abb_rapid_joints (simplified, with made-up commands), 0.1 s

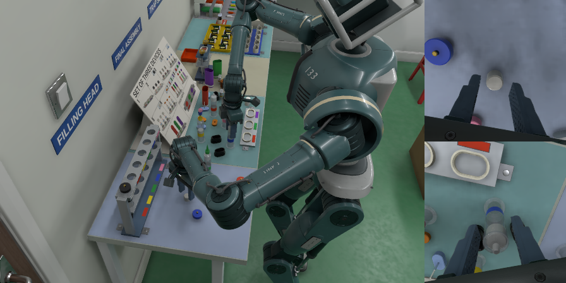R joints 98 32 -128 121 -103 56 -115, 340 -125 79, 0 2 -100, -42 91 2, 40. L joints 66 37 -91 95 69 -77 115, 450 156 37, 1 0 -100, 81 -58 1, 37. Torso joints 451. Base. Camera 244 899 991, 12 -72 -69, -99 -16 0
T_ROB_R: MoveAbsJ [97.9,32.0,-128.1,120.7,-102.6,56.5,-114.9], v10, fine, tool0;
T_ROB_R: g_MoveTo 40.0;
T_ROB_L: MoveAbsJ [66.1,36.8,-90.8,94.5,68.9,-76.6,114.8], v10, fine, tool0;
T_ROB_L: g_MoveTo 37.2;
Set_torso [451.2];
Set_base [0.0,0.0,0.0];

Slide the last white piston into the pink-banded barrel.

T_ROB_R: MoveAbsJ [98.0,32.1,-128.1,120.8,-102.5,56.5,-114.9], v10, fine, tool0;
T_ROB_L: MoveAbsJ [66.3,36.2,-92.8,93.2,68.9,-74.5,114.8], v100, fine, tool0;
T_ROB_L: g_MoveTo 13.2;
Set_base [0.0,-0.2,0.0];
